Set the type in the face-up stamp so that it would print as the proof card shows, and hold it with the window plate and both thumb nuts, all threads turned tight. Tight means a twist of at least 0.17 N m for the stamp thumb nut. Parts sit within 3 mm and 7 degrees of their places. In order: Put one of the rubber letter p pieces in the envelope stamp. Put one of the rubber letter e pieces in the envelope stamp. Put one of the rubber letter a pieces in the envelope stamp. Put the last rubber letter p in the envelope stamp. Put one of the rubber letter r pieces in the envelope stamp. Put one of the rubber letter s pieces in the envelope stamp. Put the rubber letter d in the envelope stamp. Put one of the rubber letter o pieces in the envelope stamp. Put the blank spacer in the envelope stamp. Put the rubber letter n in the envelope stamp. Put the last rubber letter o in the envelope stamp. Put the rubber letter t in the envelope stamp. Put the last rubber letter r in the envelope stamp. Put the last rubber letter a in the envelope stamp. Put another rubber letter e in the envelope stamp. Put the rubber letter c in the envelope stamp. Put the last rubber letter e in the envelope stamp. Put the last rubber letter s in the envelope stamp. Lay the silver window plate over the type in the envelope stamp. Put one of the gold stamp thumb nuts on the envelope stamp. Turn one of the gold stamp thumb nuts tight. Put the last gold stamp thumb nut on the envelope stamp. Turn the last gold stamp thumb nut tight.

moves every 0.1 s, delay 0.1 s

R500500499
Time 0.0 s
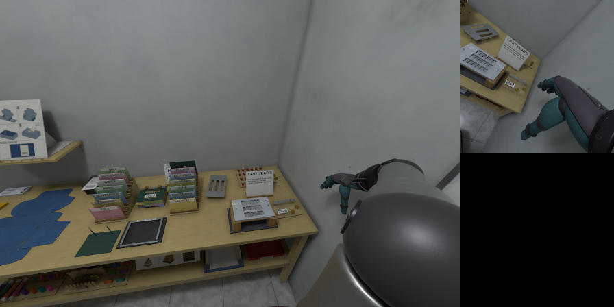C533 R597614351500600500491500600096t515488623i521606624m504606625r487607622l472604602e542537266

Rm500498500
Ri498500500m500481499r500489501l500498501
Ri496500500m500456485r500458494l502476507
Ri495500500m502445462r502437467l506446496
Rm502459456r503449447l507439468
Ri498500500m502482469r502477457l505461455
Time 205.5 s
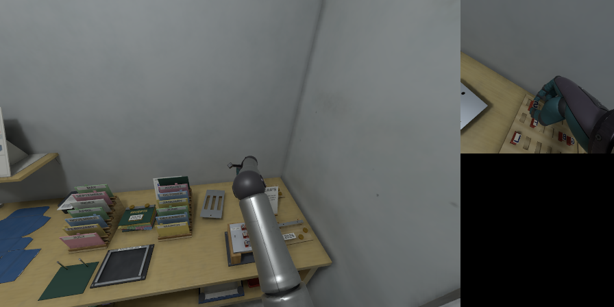C533 R512670436490599499484500599004t515533624i516561624m506544564r490541557l478541552e514580331

R499469426m500501499r500501499l500501499
R501473424
R503478423
R505482422e511452446
R506486421499500500500
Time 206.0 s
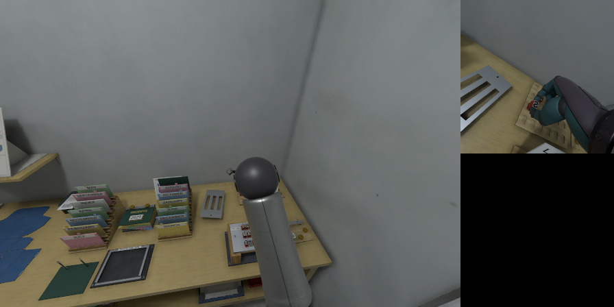C533 R512659408490599499484499599005t515533624i516561624m506545563r490542556l478542551e517557311

R508489421
R509491420
R510494420
R511496421499501500500
R511499421
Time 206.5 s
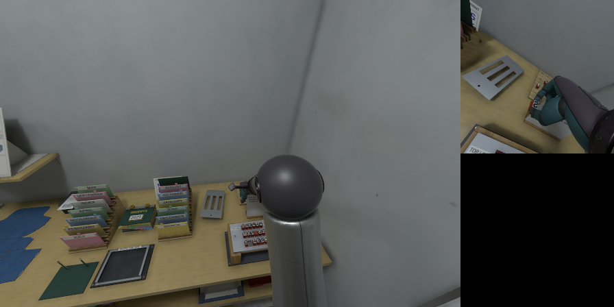C533 R516656378490599499484500599005t515533624i516561624m506545563r490542556l478542551e527543289

R511502421
R512506421
R513510422
R513515426
R511521442
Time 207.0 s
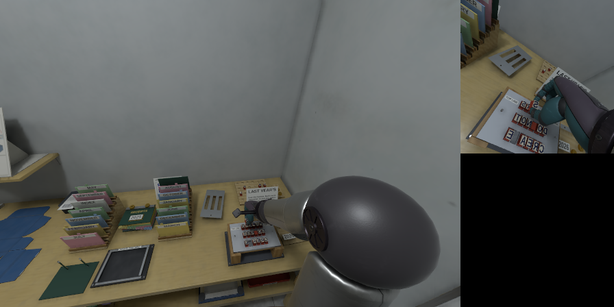C533 R521658349489599499485500599005t515533624i516561624m506545563r490542556l478542551e536537269

R508525461e495500500
R505521480
hold
hold
hold
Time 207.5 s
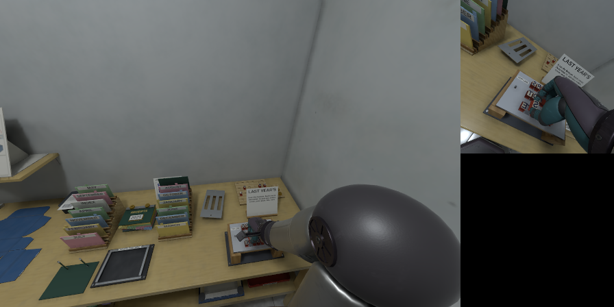C533 R523665339490599498485500599005t515533624i516561624m506545563r490542556l478542551e535537269

hold
R501500499t502512496r499501500
hold
hold
hold
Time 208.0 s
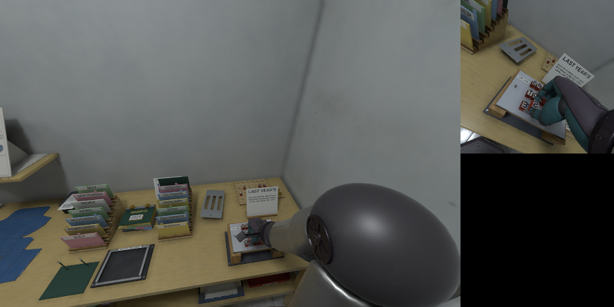C533 R523665339490599498485500599005t516533624i516561624m506545563r489543556l478542551e535537269

R500504498501501500500
R501507497501503499500
R501510497
R501510499501502499500
R501510499
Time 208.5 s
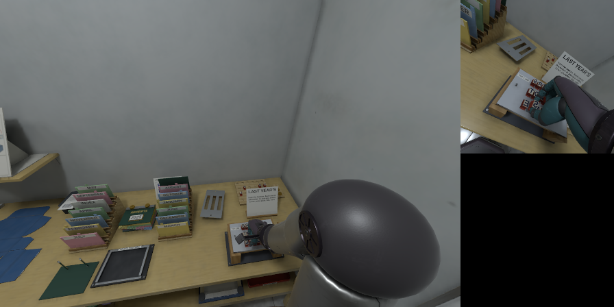C533 R523667338490600499487500599005t516533624i516561624m506545563r489543556l478542551e532538272

R501509500
R501507499
R501506500
R501505499
R501505499
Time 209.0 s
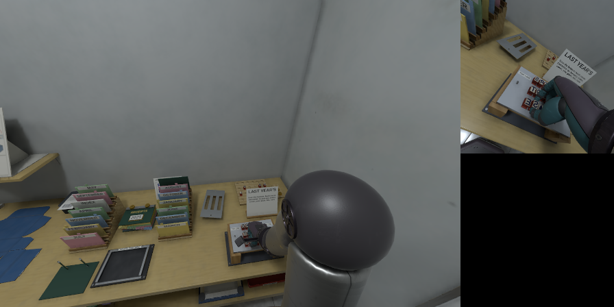C533 R523670338491600500487499599004t516534624i516561625m506545563r489543556l478542551e529539277

hold
R500502499
hold
hold
hold
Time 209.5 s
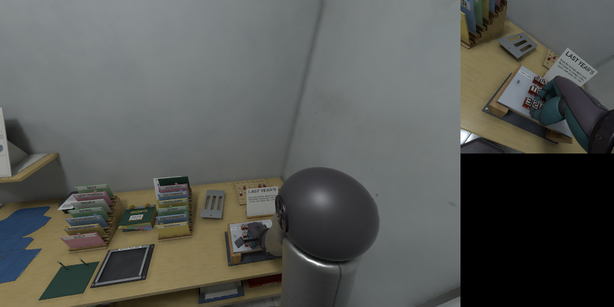C533 R523671338491600500487499599004t516534624i516561625m506545563r489543556l478542551e529539278

Rt501509498i501491498
Rt500503499i500497499
Rt500499500i500501500
Rt500497500i500502500
hold
hold
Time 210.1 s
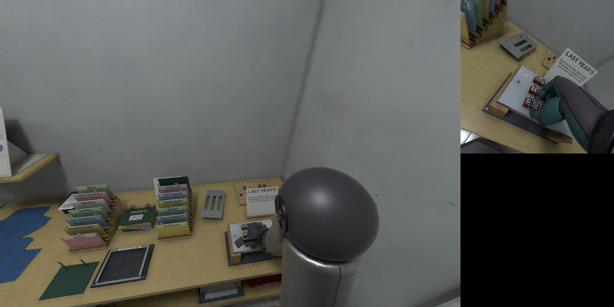C533 R523671338491600500487499599008t516531624i516564625m506545563r489543556l478542551e528539278

R501498500t500498500m500500501r500500501l500500501
R501491500t500498500i500501500m500499505r500499502l501498503
R501482500t499497500i499502500m500500506r500498506l501497504
R501477499m500499507r500499504l500499503
R501476499m500500505l500500502
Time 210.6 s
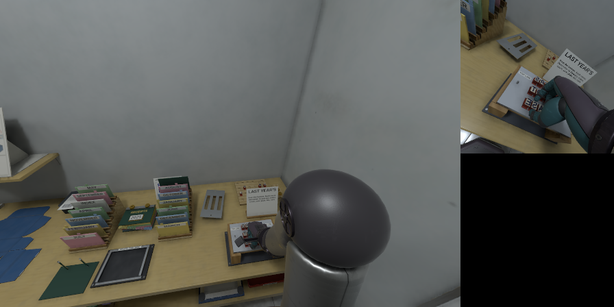C533 R523668338491600499487499599012t515528624i516566625m506544568r490541560l478540554e532538272

R501483499m500500505r500500502l501500502
R501490500m500500502l501500502
Rm500500502r500500502
Rr500500502l500500502
Rr500500502
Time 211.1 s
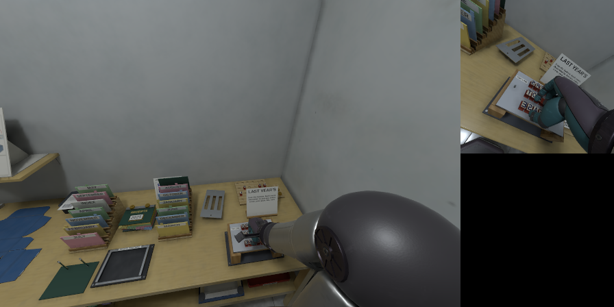C533 R523663338491600500487499599012t515527624i515566625m506543573r490541563l478540557e535537266

hold
Rr500500501l501500501
Rr500499501
hold
R500500500r500499501
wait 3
Rt500499501i500501501
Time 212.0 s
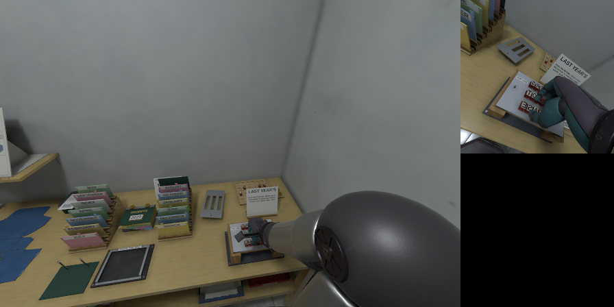C533 R523663339491600500487499599013t515527624i515566625m506543574r490540566l479540559e535537266

Rt500492502i499511501m500501505r500500501
Rt498472502i499530498m498512524r500500512l501499507
Rt499455494i500545491m497546540r497523541l499505529
Rt500450484i502549482m495576530r495566545l494539545
Rt499464482i507531486m500573509r496588522l490579523
Rt499480486i506518489r500568497l489577495
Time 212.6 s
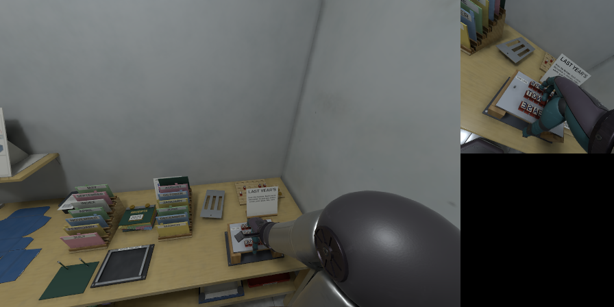C533 R523663339491600500487499599096t514477617i516619614m502601617r486580615l475559601e535537266

Rt501492492m502517493l496546478
Rr502509495l501513488
R500499500t502503503i500496503m500497503r501498502l502503497
R499494502500496500500t501503502i500497502m500499501
R496489506501491500500t500503503i500496503m500497503r500497503
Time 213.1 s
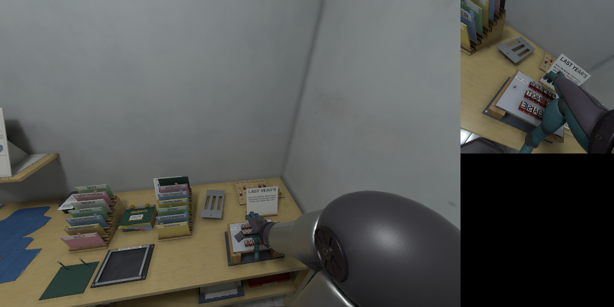C533 R523663339491600500487499599096t515465608i521628609m504628610r487628606l470622587e535537266

R491487514501485500500t500502501m500499500
R485489522501481499500t500501501m500498502e502501513
R479495530500478499500t500501501i500499501m500499501
R475502536500476499500t500500501
R471507541500475499500
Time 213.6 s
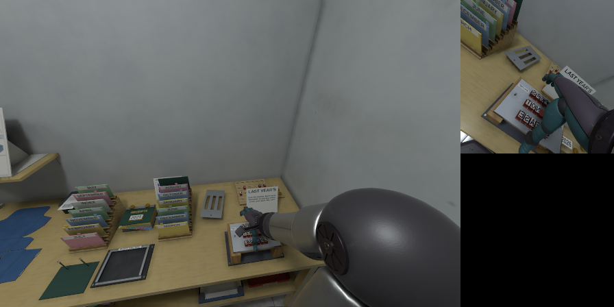C533 R518660346492600499467498594096t515468610i521625611m504626612r487626608l470622587e536538272

R469511543501475499500
R467512545501475499500i500501500
R467513545501475500500
R467513545501475500500
R467513545501475500500
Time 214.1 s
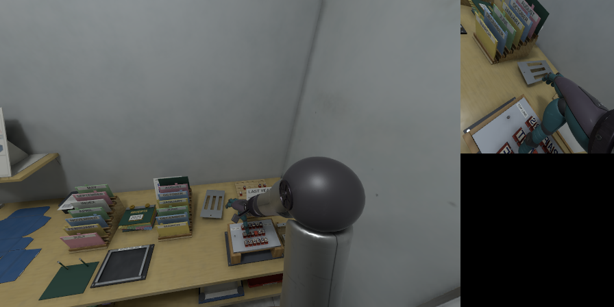C533 R505664362494600496437499578096t515468611i521626611m504626612r487626608l470622587e531544293

R467513545501476500500
R467513545501476499500
R468513545501476499500e482533546
R468513545501475499500e481536545
R468513545501475500500e481540544
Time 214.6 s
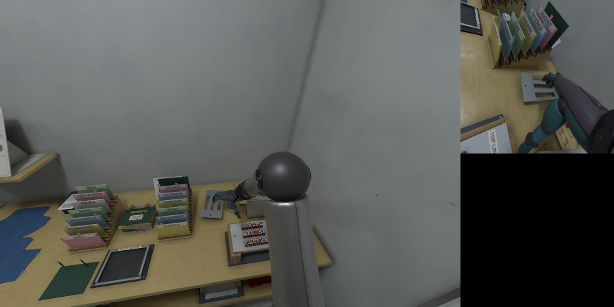C533 R492669380497600496416499554096t515468611i521626611m504626612r487626608l470622587e524555312

R467513545501475500500
R468513545502476500500
R468514544502476500500
R472517539501477500500
R477520532501478499500
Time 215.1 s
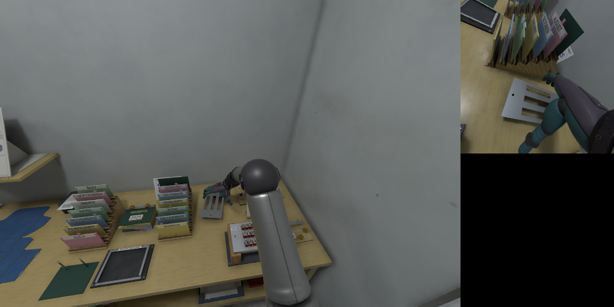C533 R479675397499600496403500523096t515468611i521626611m504626612r487626608l470622587e518573327

R485523521501483499500
R492524511
R497518504
hold
hold
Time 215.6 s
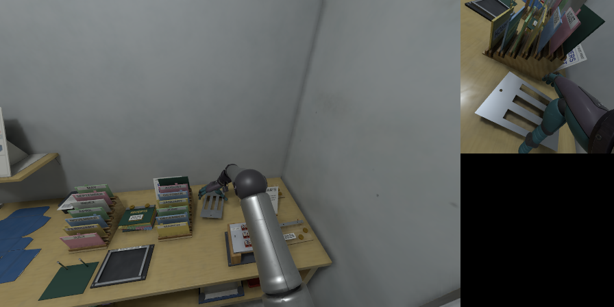C533 R474683404500600496400501505096t515468611i521626611m504626612r487626608l470622587e516585334

hold
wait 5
R502499499
hold
hold
R502504499500499501500
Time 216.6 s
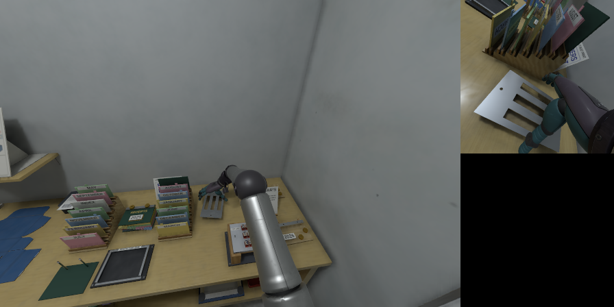C533 R474684404500600497400500505096t515468611i521626611m504626612r487626608l470622587e516585334

R502510498t500503502i500497502m500497502r500497502l501498503
R502515498i500496502m500499500
R501515499i500496503m500496503r500496503l501497503
R500512499i500498501m500501500
R500509499t500503502i500497501m500499500
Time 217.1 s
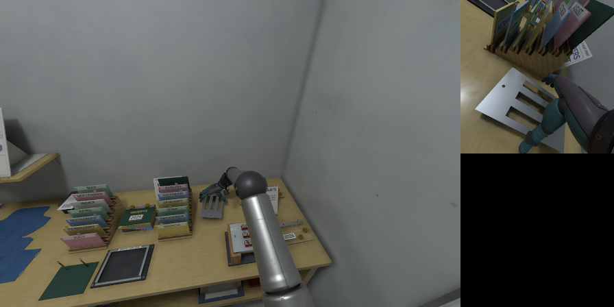C533 R474688404500600497400500504096t515470613i521622614m504623614r488623611l471619590e517588336

Rt500501501i501499501m500501500
Rt500501500i500498501m500499501
Rt500499499i500501500m500498502
Rt500502501i500499501m500499501r500495504l501495504
Rt500505503i500497502m500498501r500494504l501495505
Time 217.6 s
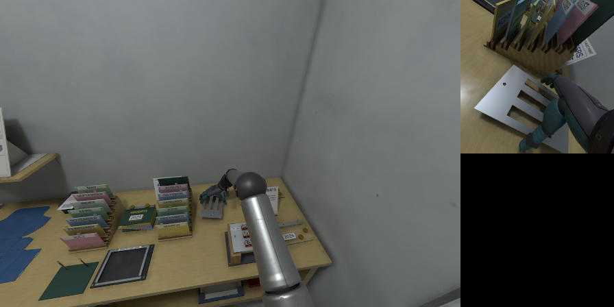C533 R474690404500600497400500504096t515473614i521620615m504622615r488622612l471618591e517589336

Rt500504503i500495503m500495503l500497503
Rt500503502i500496503m500495504r500498502l500498502
Rt500501501m500496503
Rt500501501i500501500m500499501
Rt500502500i500498500m500499500
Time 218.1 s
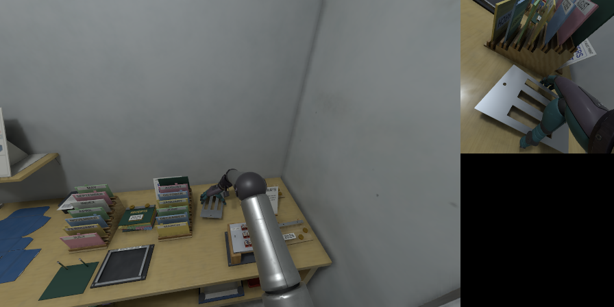C533 R474690404500600497400500504096t515478617i521616618m504617619r488616616l472612597e517589336

Rt500499499i500499500m500498501
Rt500503502i500496503m500496503r500495503l500497502
Ri500503499m500496503
Rm500496503r500496502
Rt500500499i500497501m500500499l499498501
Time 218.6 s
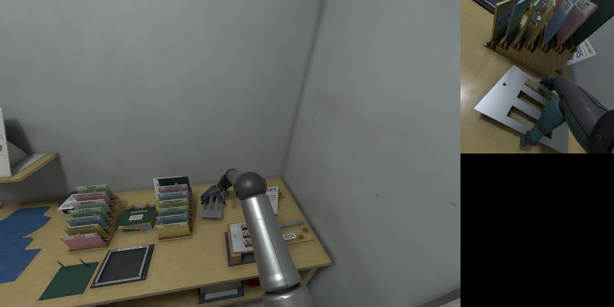C533 R474690404500600497400500504096t515480619i521616618m504613622r488613619l473606601e517589336

Rt500504501i500494503m500500499r500497501
Rt500506502i500493504m500499500
Ri500496502
Rt500507502i500494502m500497501l499502499
Rt499507502m500497501
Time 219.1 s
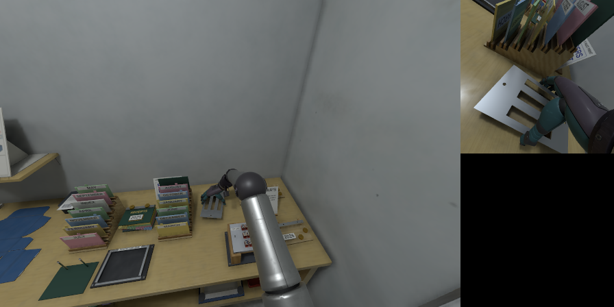C533 R474690404499600497400500504096t516481619i521613620m504613622r488612619l472603603e517589336

Ri500494503r500497501
hold
Rt498505501i500493503r500496501
hold
R501498499
R501488499500502500500e496493495
R502476497500505500500
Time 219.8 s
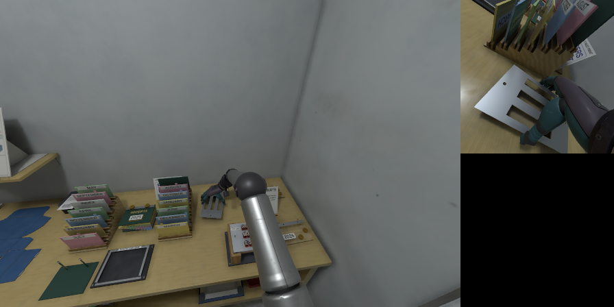C533 R474689403500600496400500504096t516482620i521614620m504613622r487612619l471605602e517589336

R506466485500511500500
R512463470500516500500
R518465456500521500500
R521467448500523500500
R523469445500524500500e511440449
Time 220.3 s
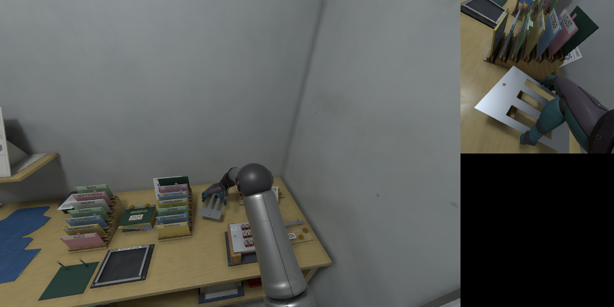C533 R478677393499600497403499525096t516482620i521614620m504613622r487612619l471605602e519569324

R523470444500524500500t497505501i500494502r501497501
R523471443500524500500
R523471443499524499500
R523472443499524499500
R523472444499524500500
